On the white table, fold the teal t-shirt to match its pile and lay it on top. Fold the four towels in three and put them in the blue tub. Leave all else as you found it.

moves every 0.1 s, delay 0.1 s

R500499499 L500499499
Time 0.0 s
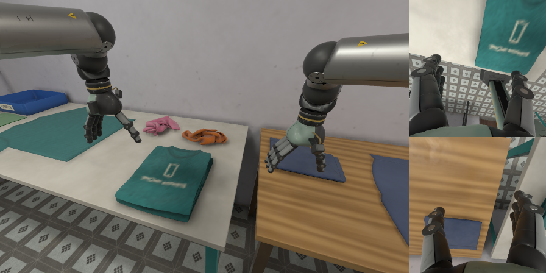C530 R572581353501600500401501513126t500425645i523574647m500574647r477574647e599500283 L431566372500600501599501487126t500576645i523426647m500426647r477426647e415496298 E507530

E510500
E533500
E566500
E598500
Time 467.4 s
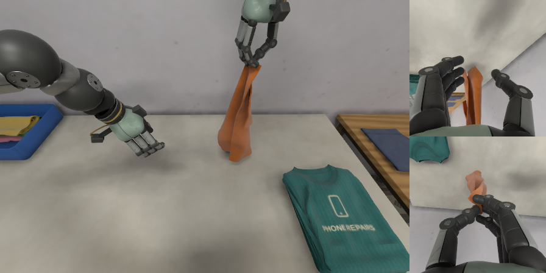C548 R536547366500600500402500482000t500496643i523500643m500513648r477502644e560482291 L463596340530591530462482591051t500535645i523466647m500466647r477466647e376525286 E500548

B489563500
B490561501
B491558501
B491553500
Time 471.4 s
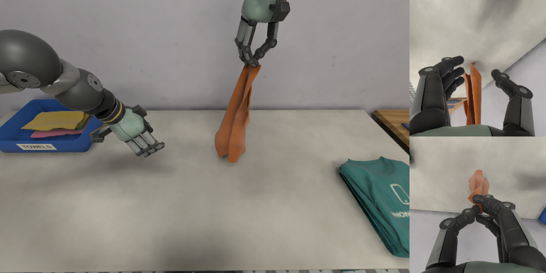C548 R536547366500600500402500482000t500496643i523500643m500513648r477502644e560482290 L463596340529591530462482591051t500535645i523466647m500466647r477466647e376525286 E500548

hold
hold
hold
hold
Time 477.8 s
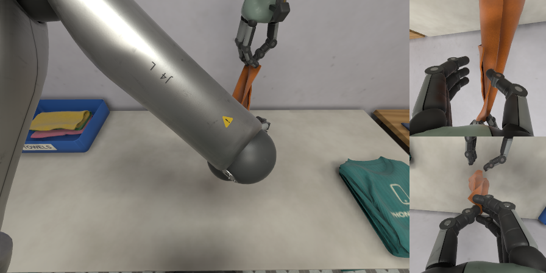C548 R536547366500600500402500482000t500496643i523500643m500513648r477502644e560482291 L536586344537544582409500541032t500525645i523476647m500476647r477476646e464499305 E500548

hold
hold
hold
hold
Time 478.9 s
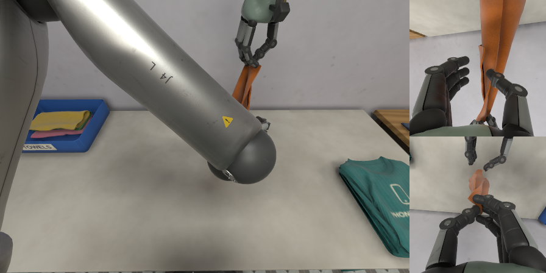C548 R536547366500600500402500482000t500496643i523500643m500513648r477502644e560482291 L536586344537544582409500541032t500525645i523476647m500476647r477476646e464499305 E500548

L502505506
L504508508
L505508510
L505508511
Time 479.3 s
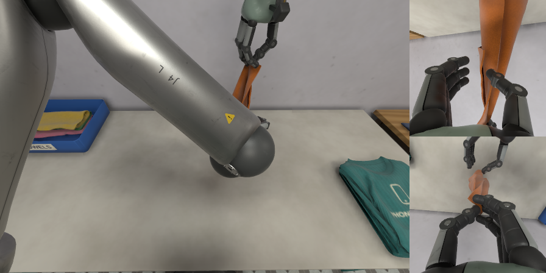C548 R536547366500600500402500482000t500496643i523500643m500513648r477502644e560482291 L538589348537544582409500541032t500525645i523476647m500476647r477476646e465503308 E500548

L505508512
L506508512
L506508512
L505507512e500507504
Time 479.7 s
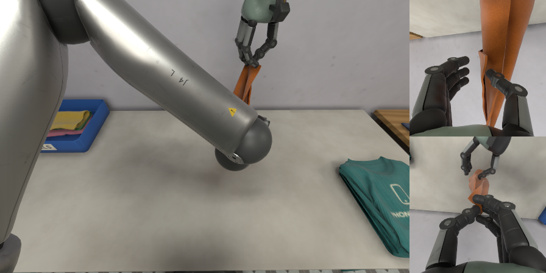C548 R536547366500600500402500482000t500496643i523500643m500513648r477502644e560482290 L540593354537544582409500541032t500525645i523476647m500476647r477476646e464507311 E500548

L505507512
L504505509
L503504507
hold
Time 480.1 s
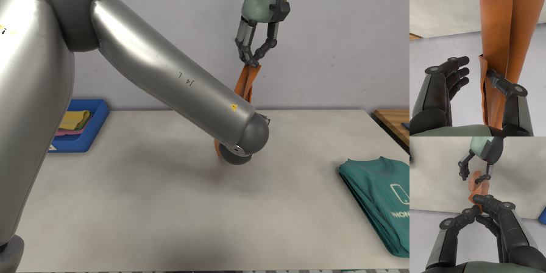C548 R536547366500600500402500482000t500496643i523500643m500513648r477502644e559482290 L542596359537544582409500541032t500525645i523476647m500476647r477476646e465509312 E500548

hold
hold
hold
hold
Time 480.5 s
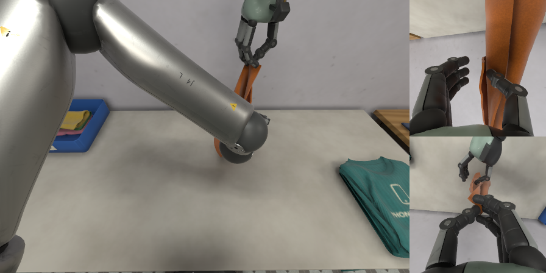C548 R536547366500600500402500482000t500496643i523500643m500513648r477502644e560482290 L542596359537544582409500541032t500525645i523476647m500476647r477476646e465510312 E500548

L498499499
hold
hold
hold
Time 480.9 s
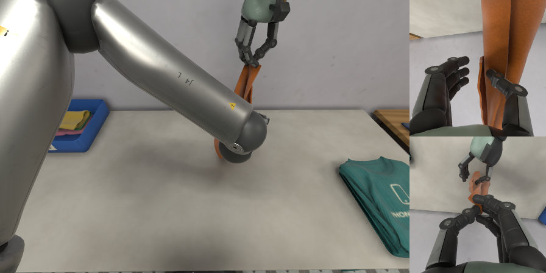C548 R536547366500600500402500482000t500496643i523500643m500513648r477502644e560482290 L542596359537544582409500541032t500525645i523476647m500476647r477476646e464510312 E500548

hold
hold
hold
hold
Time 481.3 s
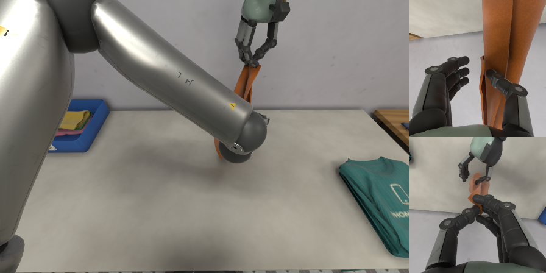C548 R536547366500600500402500482000t500496643i523500643m500513648r477502644e559482290 L542596359537544582409500541032t500525645i523476647m500476647r477476646e464509312 E500548

hold
hold
hold
hold
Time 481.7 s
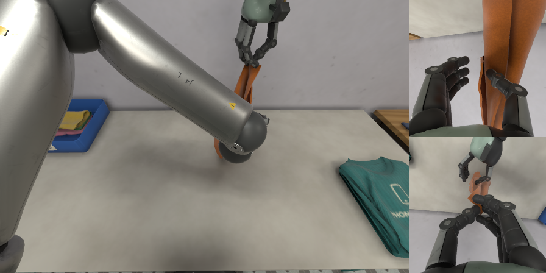C548 R536547366500600500402500482000t500496643i523500643m500513648r477502644e559482290 L542596359537544582409500541032t500525645i523476647m500476647r477476646e464509312 E500548

hold
hold
hold
hold
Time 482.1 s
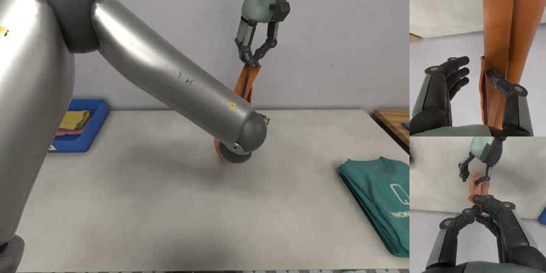C548 R536547366500600500402500482000t500496643i523500643m500513648r477502644e559482290 L542596359537544582409500541032t500525645i523476647m500476647r477476646e464510312 E500548

hold
hold
hold
hold
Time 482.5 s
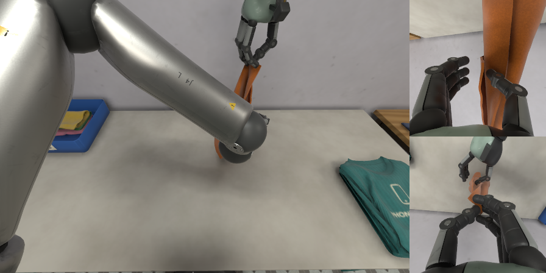C548 R536547366500600500402500482000t500496643i523500643m500513648r477502644e560482290 L542596359537544582409500541032t500525645i523476647m500476647r477476646e464510312 E500548

hold
hold
hold
hold
hold
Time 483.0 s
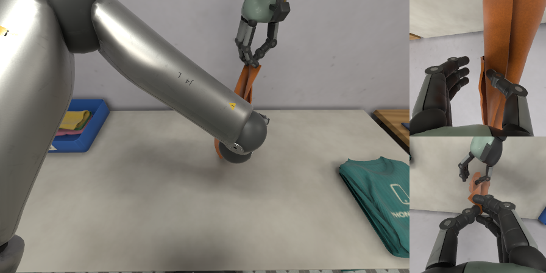C548 R536547366500600500402500482000t500496643i523500643m500513648r477502644e560482290 L542596359537544582409500541032t500525645i523476647m500476647r477476646e464510312 E500548

hold
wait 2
L501500498t500499500m500501500
L502500498t500496499i500502499m500502499r500502499
L502500498t500499500i500501500m500502500r500501500
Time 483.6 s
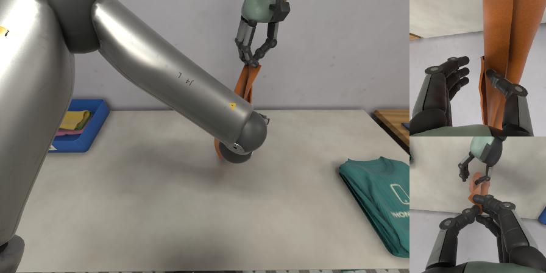C548 R536547366500600500402500482000t500496643i523500643m500513648r477502644e560482290 L543597359537544582409500541031t500525645i523476647m500476647r477476646e465510312 E500548

L502499499t500497500i500504500m500503500r500504500
L502499499t500498499i500501500m500501500r500501500
L502499499t500499500
L502500498t500498500i500503500m500502500r500502500
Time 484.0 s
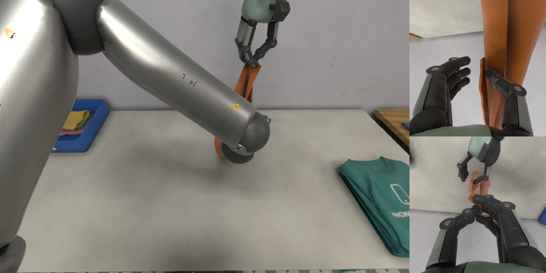C548 R536547366500600500402500482000t500496643i523500643m500513648r477502644e559482290 L544597359537544582409500541026t500522644i523478646m500479646r477478646e466510312 E500548

L502500498t500499500i500501500m500501500r500501500
L502499499t500495499i500503500m500503500r500503500
L501499499t500499500i500501500r500501500
L501500499t500501500i500499500m500500501r500499500
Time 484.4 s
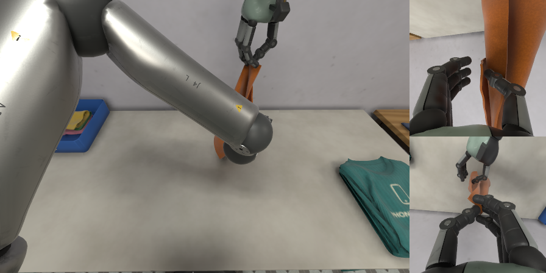C548 R536547366500600500402500482000t500496643i523500643m500513648r477502644e559482290 L545597359537544582409500541022t500520644i523480646m500480646r477480646e466511312 E500548

L501500499t500498500i500501500m500502500r500501500
L502500499t500500501m500501500r500500501
Lt500497501i500504501m500503500r500504501
L501499498t500501500i500500501m500501499r500500501
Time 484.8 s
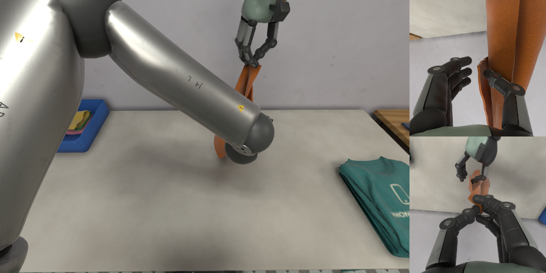C548 R536547366500600500402500482000t500496643i523500643m500513648r477502644e559482290 L546597359537544582409500541020t500520644i523481646m500482647r477480647e467511312 E500548

Lt500495498i500503499m500504499r500503499
Lt500499500i500502500m500501500r500502500
Lt500496499i500503499m500502500r500503499
Lt500493498i500504499m500503499r500505499
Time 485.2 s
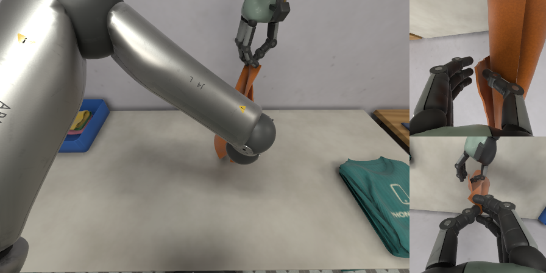C548 R536547366500600500402500482000t500496643i523500643m500513648r477502644e559482290 L546597359537544582409500541015t500517644i523483646m500484646r477483647e467511312 E500548

L499499499t500489496i500506498m500505498r500507498
Lt500502501i500499500m500499500r500500501
Li500498501r500498501
hold
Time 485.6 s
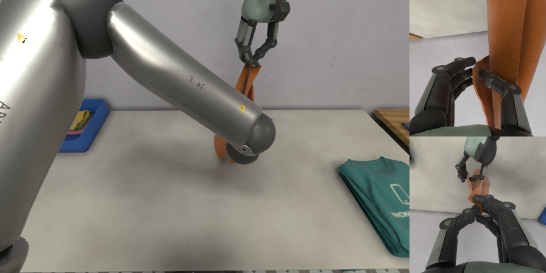C548 R536547366500600500402500482000t500496643i523500643m500513648r477502644e559482290 L546597359537544582409500541008t500512643i523487645m500487645r477487646e467511312 E500548

hold
Lm500499501
hold
hold
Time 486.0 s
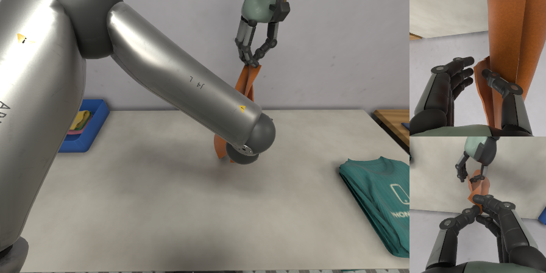C548 R536547366500600500402500482000t500496643i523500643m500513648r477502644e559482290 L546597359537544582409500541016t500517644i523485646m500484646r477484647e467511312 E500548

hold
hold
hold
hold
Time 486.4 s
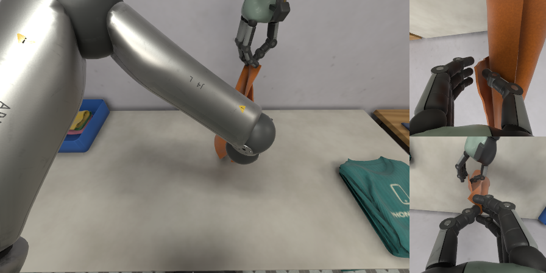C548 R536547366500600500402500482000t500496643i523500643m500513648r477502644e559482290 L546597359537544582409500541016t500517645i523484646m500484647r477484647e467511312 E500548

hold
hold
hold
hold
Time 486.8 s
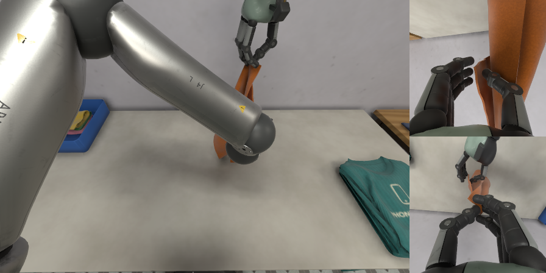C548 R536547366500600500402500482000t500496643i523500643m500513648r477502644e559482290 L546597359537544582409500541016t500517645i523484646m500484647r477484647e467511312 E500548

hold
hold
hold
hold
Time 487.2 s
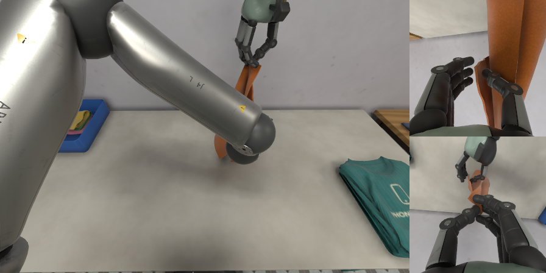C548 R536547366500600500402500482000t500496643i523500643m500513648r477502644e559482290 L546597359537544582409500541016t500517645i523484646m500484647r477484647e467511312 E500548

hold
hold
hold
hold
hold
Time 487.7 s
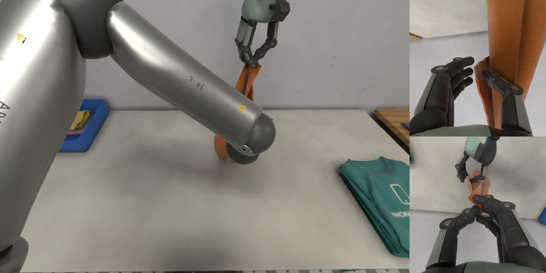C548 R536547366500600500402500482000t500496643i523500643m500513648r477502644e559482290 L546597359537544582409500541016t500517645i523484646m500484647r477484647e467511312 E500548

hold
hold
Lm500501500r500501500
L499499499t500497499i500501499m500502499r500502499
Lt500500501i500501500m500501500r500501500
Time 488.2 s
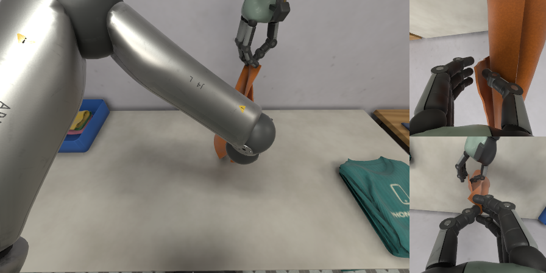C548 R536547366500600500402500482000t500496643i523500643m500513648r477502644e559482290 L546597359537544582409500541015t500517644i523485646m500484647r477485647e467511312 E500548

Lt500499500i500499500
L499500499t500496499i500502500m500503500r500502500
Lt500499500i500500501m500501500r500501500
L499499499
Lt500495498i500502499m500503499r500503499
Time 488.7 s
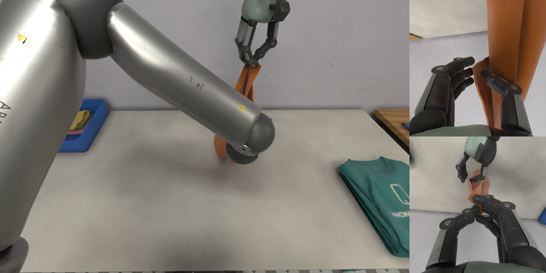C548 R536547366500600500402500482000t500496643i523500643m500513648r477502644e559482290 L546597359537544582409500541009t500514644i523486646m500487646r477487646e467511312 E500548

Lt500499501i500503500m500502500r500502500
L499499499t500499500i500502500m500501500r500501500
Lt500496498i500503499m500503499r500502499
Lt500489496i500507498m500506498r500506498
Lt500487494i500508497m500507497r500507497
L499500499r500506498
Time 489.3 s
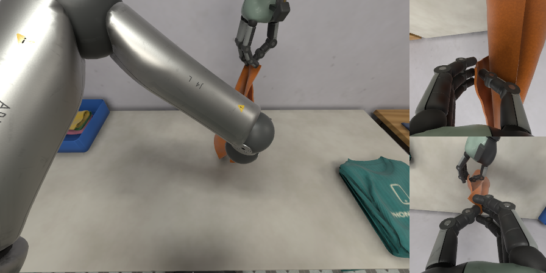C548 R536547366500600500402500482000t500496643i523500643m500513648r477502644e559482290 L546597359537544582409500541002t500509643i523492645m500489646r477492645e467511312 E500548

L499500500t500491496m500507498r500504499
hold
Li500501500
Lt500492497i500501500r500501500
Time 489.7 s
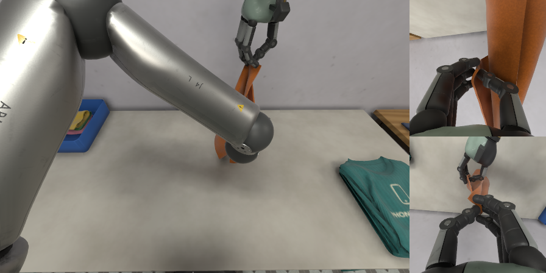C548 R536547366500600500402500482000t500496643i523500643m500513648r477502644e559482290 L546597360537544582409500541001t500507642i523495644m500488646r477496644e467512312 E500548

hold
Li500501500m500509497r500501500
Lt500492496i500502500
Lm500510497r500502500
hold
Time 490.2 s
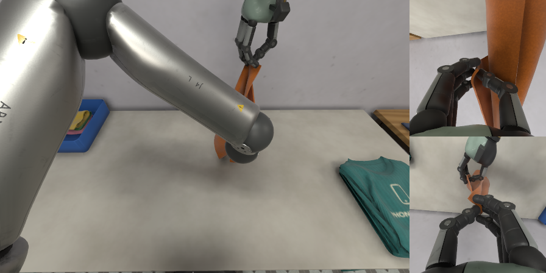C548 R536547366500600500402500482000t500496643i523500643m500513648r477502644e559482290 L546597360537544582409500541001t500506642i523496644m500488646r477497644e467512313 E500548

Lt500491496
Lm500511497
Li500501500
hold
Lr500501500
Lt500491496
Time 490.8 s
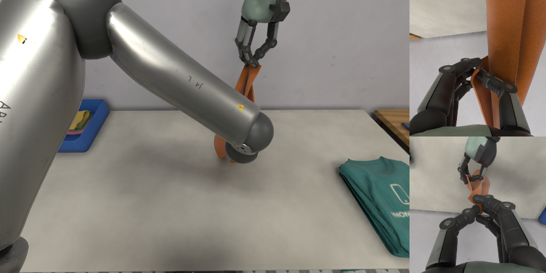C548 R536547366500600500402500482000t500496643i523500643m500513648r477502644e559482290 L546597360537544582409500541000t500506643i523498644m500488647r477498644e467512313 E500548

Li500501500
Lm500512496
Lr500501500
Lt500490495i500501499
hold
Lr500501499
R499499498500501500500 Li500501500
R499500499500507500500 L498500499
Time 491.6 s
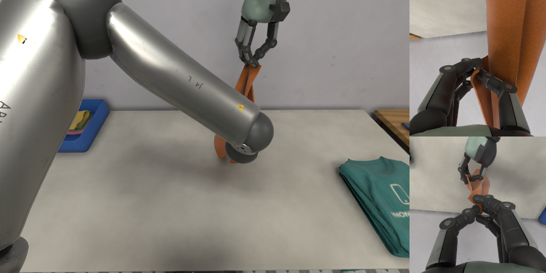C548 R536547366500600500402500482000t500496643i523500643m500513648r477502644e559482290 L546597360537544582409500541000t500506643i523499643m500488648r477499644e467512313 E500548

R500500499500514500500 L497500500
R499500500500517500500e499503502 L497500500
R497501500500517500500 L497501500
R496501499500517500500 L496501500
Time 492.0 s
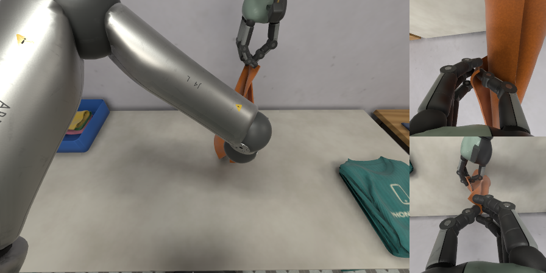C548 R536548366500600500400500503000t500496643i523500643m500513648r477502644e559483291 L545598360537544582409500541000t500506643i523499644m500488648r477499643e466512313 E500548

R496501499500517500500e496502503 L495500500e498499500
R496501500500517500500e495502502 L495500498499500501500
R495501500500516500500r500499500e495503503 L494499495497500501500
R495501500500516500500e495503503 L492498494496499501500
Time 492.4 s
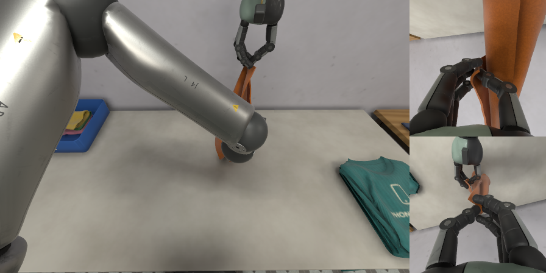C548 R534548367500600500404500528000t500496643i523500643m500513648r477502644e558483292 L543599360536545581409500541000t500506643i523499644m500488648r477499643e464510313 E500548

R495501500500517500500e495502503 L492498493496499502500
R495501500500517500500t500509495e495503503 L492498492495500502500
R495502500500516500500e495504505 L491497490494500502500
R495502500500516500500e495504505 L489497489493499503500
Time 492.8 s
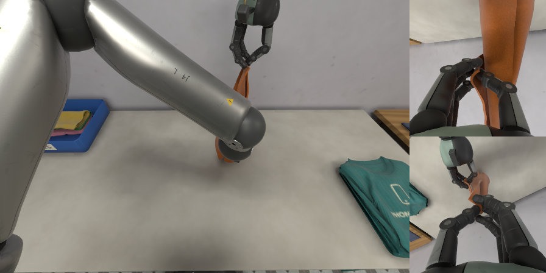C548 R532549367500600500414500551000t500496642i523500643m500513648r477501644e557484293 L540598357535552578409500540000t500506643i523499644m500488648r477499643e460508312 E500548

R495502501501517500500e495503505 L489496488493499503500
R495501501501517499500e494504505 L489495487493500503500
R494501500500517500500e493504505 L488494486492500503500
R494502500500517500500e493504504 L486493484491499503500
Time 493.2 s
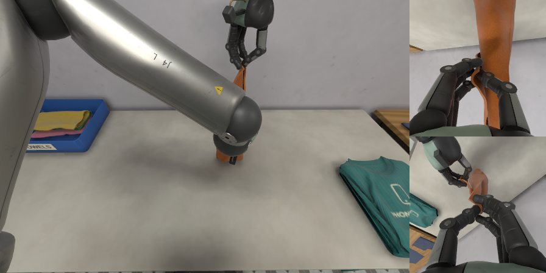C548 R530550368500600500430500571000t500497642i523500643m500513648r477501644e556485294 L535597352532562572408500540000t500506643i523499644m500488648r477499643e455504311 E500548

R494502500500516500500e494505505 L485492483491499504500
R494502500500516500500e494505505 L485491482491499504500
R495502501500517500500e494504505 L485488482491499504500
R495502501500517500500e493505505 L485487481490500504500
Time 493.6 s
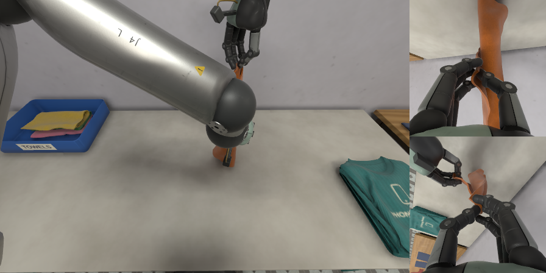C548 R528551369500600500450500587000t500497642i523500643m500513648r477501644e554486295 L529594345527572563408501538000t500506643i523499644m500488648r477499643e448499308 E500548

R494502501500517500500e493505505 L484485482490500504500
R494502500500517500500e494505504 L483484482490499504500
R495501500500516500500e494505505 L483482482490499504500
R495502500500516500500e494505505 L484481483490499504500
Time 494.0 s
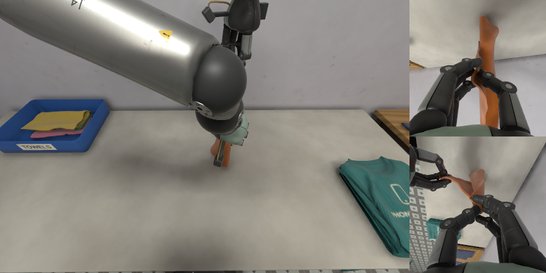C548 R526553370500600500474500597000t500497642i523500643m500513648r477501644e552487296 L521587337522582552407501538000t500506643i523499644m500488648r477499643e439494304 E500548

R495502501500517500500e493504504 L484479484490499504500
R495502501500517500500 L484479486490499504500
R495502501500516500500 L485478487490499504500
R495502501500516500500 L486479489490500504500
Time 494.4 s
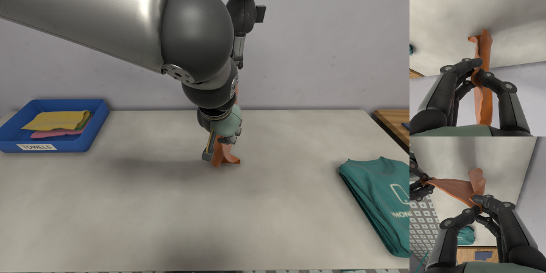C548 R523554372500600500499500600000t500497642i523500643m500513648r477501644e550489298 L514579331517590539407501537000t500506643i523499644m500488648r477499643e431491299 E500548

R496502500500517500500e494504503 L486479491490500504500
R496502500500517500500e494503502 L488480492490499504500
R496501500501516500500 L489481493491499504500
R496502500501515500500 L490481494491499504500
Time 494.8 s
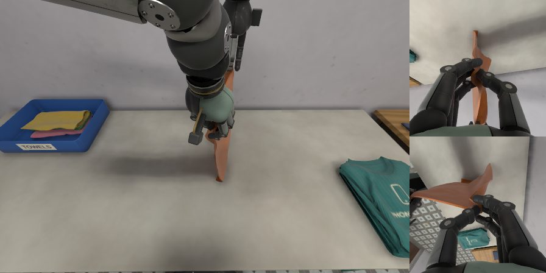C548 R521555372500600500524500597000t500497642i523500643m500513648r477501644e549491299 L508570327511596526407501536000t500506643i523499644m500488648r477499643e427488296 E500548

R497502500500513500500 L490483495492499504500e501489488
R496502500500508500500e491504502 L491485496492499503500e504486484
R497501500e492502499 L492486497493500503500e505489489
R497500500e493502500 L492487497493500503500e506494494
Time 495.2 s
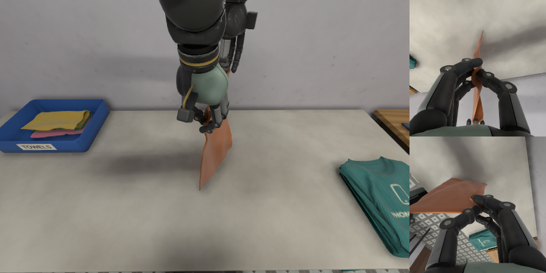C548 R519556373500600500539500592000t500497642i523500643m500513648r477501644e547492299 L504563325506599514406501535000t500506643i523499644m500488648r477499644e428484290 E500548

R497501500e494503503 L493489497493499503500
R498502500e494503504 L493490499494499503500
R498502500e495504503 L494491499495500503500e508493493
R498501500e494504502 L496493498496500502500e508492491
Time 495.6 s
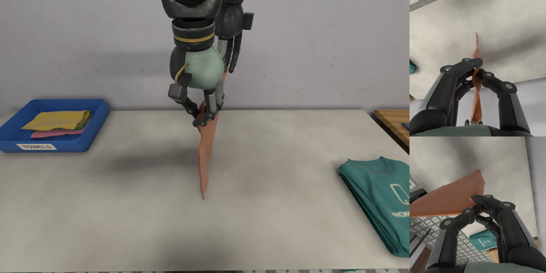C548 R518556374500600500539500592000t500497642i523500643m500513648r477501644e546493300 L500559325502600504406500534000t500506643i523499644m500488648r477497644e430481288 E500548

R499500499e494503502 L497494497496500501500r500503499e507493492
Re496503502 L498495497e504496497
Rm500486495 L499498498
R501500500
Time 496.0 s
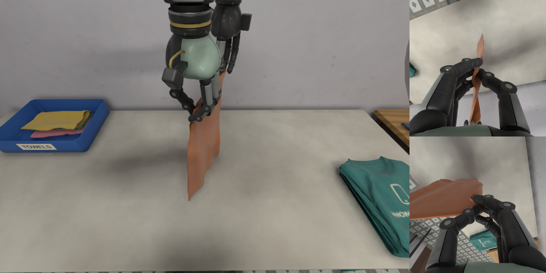C548 R517557374500600500539500592000t500497642i523500643m500513648r477501644e545493300 L499556325500600500406501535000t500506643i523499644m500488648r477497645e432479285 E500548

hold
hold
hold
hold
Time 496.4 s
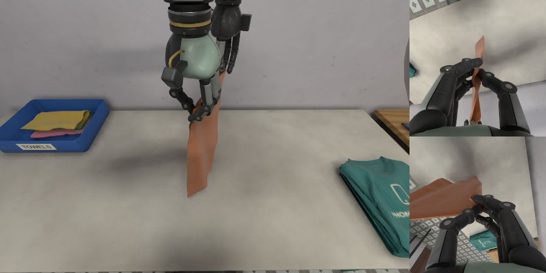C548 R517557374500600500539500592000t500496642i523500643m500513648r477501644e545493300 L499557325500600500406501534000t500506643i523499644m500488648r477497645e432479285 E500548

hold
hold
hold
hold
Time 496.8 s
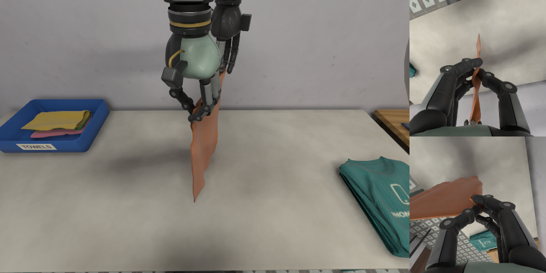C548 R517557374500600500539500592000t500496642i523500643m500513648r477501644e545493300 L499557325500600500406501535000t500506643i523499644m500488648r477497645e432479285 E500548

hold
hold
R495506500500495500500 L497507497500497501500
R488513500499491500500 L494514495500495501500
